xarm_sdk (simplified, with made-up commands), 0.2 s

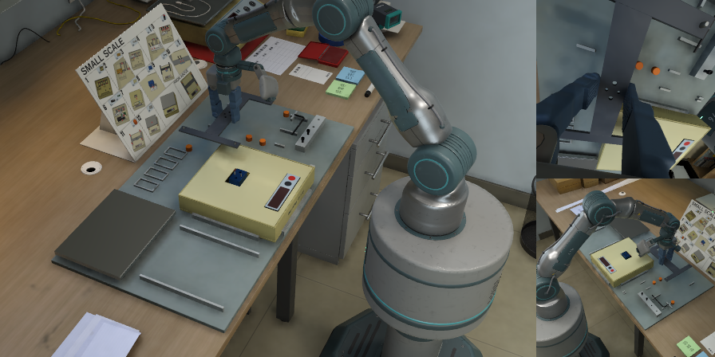R 630 -90 110, -8 -1 -100, -100 -4 8, 40. Base. Camera -149 1273 1259, 33 -67 -66, -89 -45 1
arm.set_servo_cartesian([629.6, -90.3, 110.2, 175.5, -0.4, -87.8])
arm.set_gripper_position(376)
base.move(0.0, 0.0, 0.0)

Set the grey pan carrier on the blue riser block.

arm.set_servo_cartesian([596.2, -43.0, 115.0, 175.2, 0.1, -88.3])
arm.set_gripper_position(0)
